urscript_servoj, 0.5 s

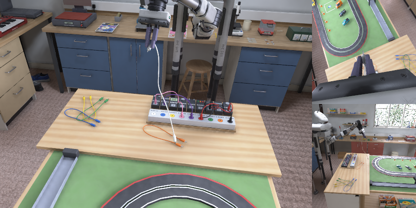R joints -10 117 74 52 96 94 -34, 903 -205 530, 49 -8 -87, -16 -99 0, 11. Torso joints 676. Base. Camera 1771 -43 890, -80 -12 -58, -17 99 2
servoj([-0.1806, 2.0364, 1.2943, 0.9020, 1.6679, 1.6380, -0.5925])
rq_move(229)
set_torso([0.676])
set_base([0.000, 0.000, 0.0000])

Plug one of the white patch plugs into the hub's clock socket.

servoj([-0.1800, 2.0206, 1.2909, 0.7459, 1.6581, 1.6026, -0.3823])
rq_move(254)
set_base([0.000, 0.000, 0.0001])
